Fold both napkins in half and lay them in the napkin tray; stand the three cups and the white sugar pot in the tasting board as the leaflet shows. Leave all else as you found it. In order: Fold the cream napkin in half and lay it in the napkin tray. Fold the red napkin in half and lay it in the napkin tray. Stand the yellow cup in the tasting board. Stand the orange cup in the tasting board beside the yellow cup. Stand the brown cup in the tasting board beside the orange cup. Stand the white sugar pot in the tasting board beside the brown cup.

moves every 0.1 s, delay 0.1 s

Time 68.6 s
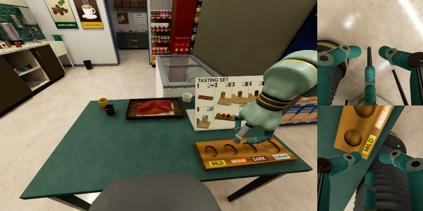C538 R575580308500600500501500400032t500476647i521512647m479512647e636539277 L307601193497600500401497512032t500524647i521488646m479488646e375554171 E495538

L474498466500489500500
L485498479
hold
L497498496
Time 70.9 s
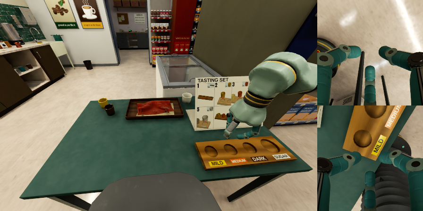C538 R570583316501600502498502400032t500476647i521512647m479512647e631538285 L297600180498600500400498496032t500524647i521488646m479488646e368550180 E495538

R455518556506505499500
R455519557506505499500
R455519557506505499500
R455519558506506499500
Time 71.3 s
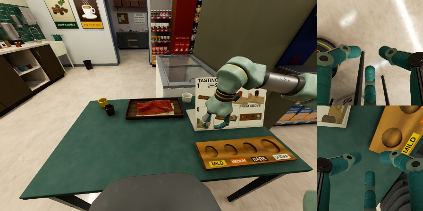C538 R554589335503600508493509401032t500476647i521512647m479512647e615539305 L298600180498600499400498496032t500524647i521488646m479488646e369550180 E495538

R454519558506506499500
R454518558506506499500
R454518557506505499500
R455518558507505499500
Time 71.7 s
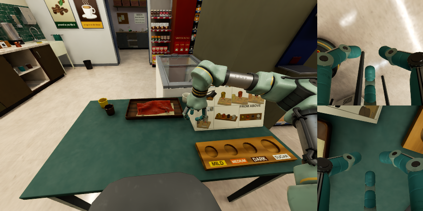C538 R542595351505599513487513402032t500476647i521512647m479512647e603541314 L298600180498600500400498496032t500524647i521488646m479488646e369550180 E495538

R455518558507505499500
R455519558507505499500
R456519558506505499500
R457521557506505499500
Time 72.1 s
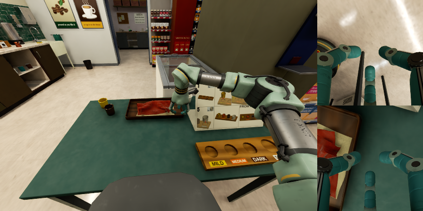C538 R527600369507598519482519404032t500476647i521512647m479512647e585544324 L298600180498600500400498496032t500524647i521488646m479488646e369550180 E495538

R463524556505504499500
R471527552505503499500
R482526542
R491522531
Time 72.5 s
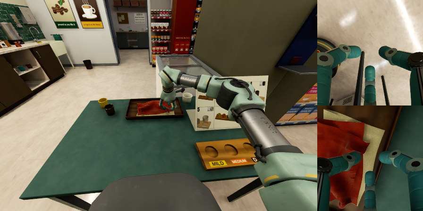C538 R515608387509597523478524406032t500476647i521512647m479512647e564549328 L298601179498600500400498496032t500524647i521488646m479488646e369550179 E495538

R497514519
hold
hold
hold
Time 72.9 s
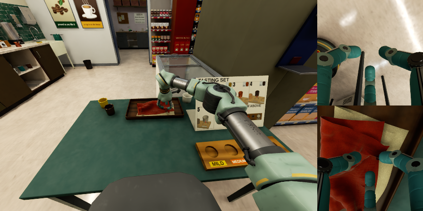C538 R512614395509597524477526406032t500476647i521512647m479512647e554554329 L298600179498600500400498496032t500524647i521488646m479488646e369550179 E495538

hold
hold
R502508501
R502516503
R502521503
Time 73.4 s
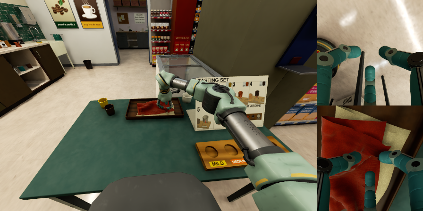C538 R512614396509596525477526406032t500476647i521512647m479512647e554554329 L298600179498600500400498496032t500524647i521488646m479488646e369550179 E495538

R501520502
R501516500
R501513499
R501509499
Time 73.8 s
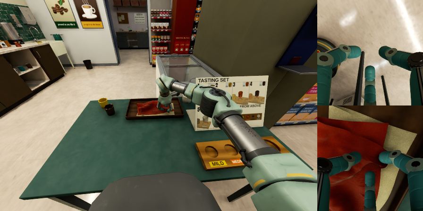C538 R512621397509597524477526406032t500476647i521512647m479512647e553558329 L298600179498600500400498496032t500524647i521488646m479488646e369550179 E495538

hold
hold
hold
R503499501500494502500t500496500i503502500m496503500
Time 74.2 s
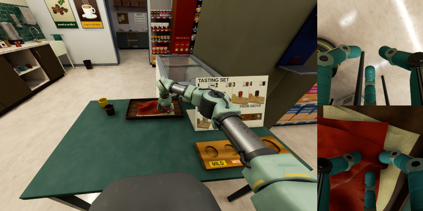C538 R512623397509596525477526406032t500476647i521512647m480512646e553560329 L298600179498600500400498496032t500524647i521488646m479488646e369550179 E495538

R505499503501488504500t500487500i511506500m487508500
R506499504501484504500t500487500i511507500m483510500
R506499504501484503500i509505500m484509500
R505499504500486501500i506503500m487507500
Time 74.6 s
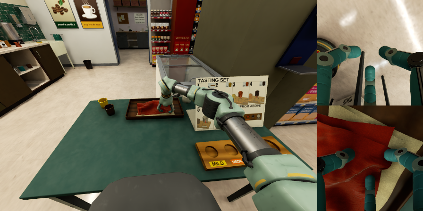C538 R513623398503597526487526404054t500464647i529517646m469518646e556560329 L298600179498600500400498496032t500524647i521488646m479488646e369550179 E495538

R505500504500488500500i504502500
R505500504500490500500i504502500
R505500503500491500500m497502500
R504499502m499501501
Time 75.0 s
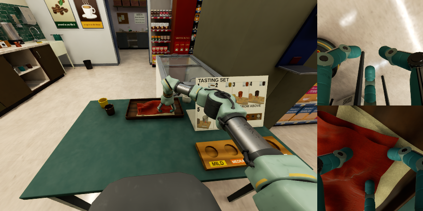C538 R514623399500597526500526403064t500462647i533520646m461522646e558561329 L298601179498600500400498496032t500524647i521488646m479488646e369550180 E495538

R503500501500496500500m501501501
R502500501i502500501m503500501
Rm504499501
Rm505499501
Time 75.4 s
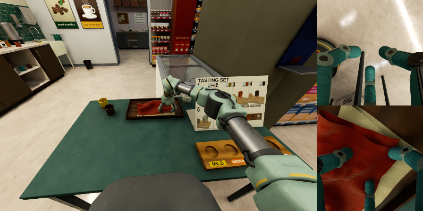C538 R514623400498597526504526403065t500462647i534520646m462522646e558561329 L298600179498600500400498496032t500524647i521488646m479488646e369550180 E495538

Rm505499501
Ri501499501m505499501
Ri500499500m504499500
Rm504499500
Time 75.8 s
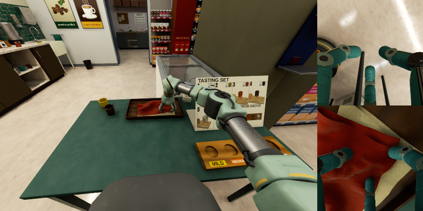C538 R514623400498597526504526403062t500462647i535519647m466520647e558561329 L298600180498600500400498496032t500524647i521488646m479488646e369550180 E495538

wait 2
Ri499500501
R502499499
R502496499i499500500m501500499
R502492499
R501486499
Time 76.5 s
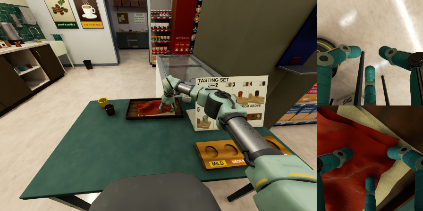C538 R515623400498597526504526403059t500462647i533519647m469519647e558560329 L298600179498600500400498496032t500524647i521488646m479488646e369550179 E495538

R501478499m498501500
R501471499
R501462497
R501452492
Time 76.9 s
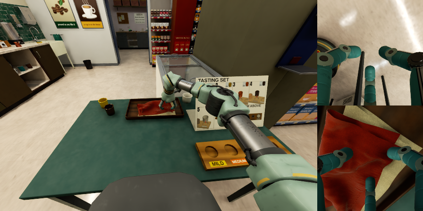C538 R515616400499597526504526404059t500462647i533519647m468519646e559557329 L298600179498600500400498496032t500524647i521488646m479488646e369550179 E495538

R502448481499500500500
R504455462498500500500
R506467444496500500500
R507478431495500500500
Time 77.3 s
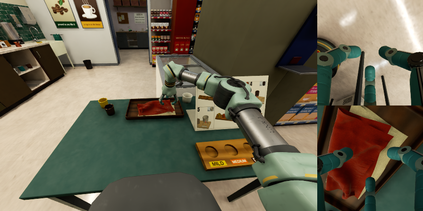C538 R515602394499597525504525403060t500462647i533519647m467519646e564548328 L298601179498600500400498496032t500524647i521488646m479488646e369550179 E495538

R508483425495501500500
R508485423495501500500e540491489
R509485423495501500500
R513485424495501500500
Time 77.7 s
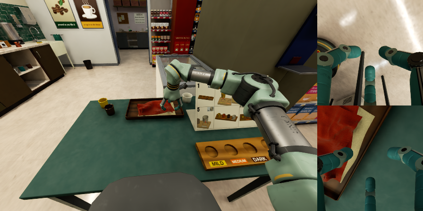C538 R517597372499598521504521402060t500462647i533519647m467519646e578543325 L298600179498600500400498496032t500524647i521488646m479488646e369550179 E495538

R518485426494501500500
R524485428494501500500
R531485431494501500500
R538484435494500500500
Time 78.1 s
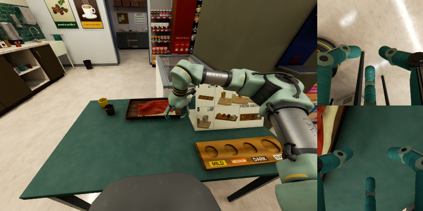C538 R522593349499599516503516401060t500462647i533519647m467519646e589540321 L298600180498600500400498496032t500524647i521488646m479488646e369550180 E495538

R546485439494500500500
R552485444494500500500
R558485450494501500500
R562485455494501500500
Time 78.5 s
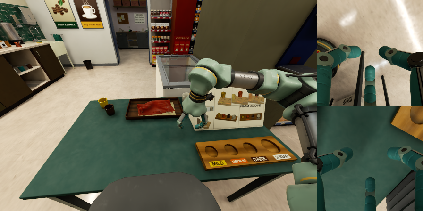C538 R536588331499599511503511401060t500462647i533519647m467519646e604538314 L298600180498600500400498496032t500524647i521488646m479488646e369550180 E495538

R565485459495501500500
R566486462495501499500
R565487463495500499500
R562487465495500499500
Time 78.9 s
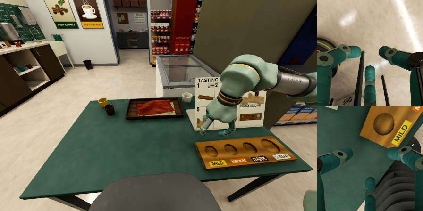C538 R558583317500600505501505400060t500462647i533519647m467519646e625538295 L298600180498600500400498496032t500524647i521488646m479488646e369550180 E495538

R556488469496500500500
R545490474496500500500
R533493481
R519496489
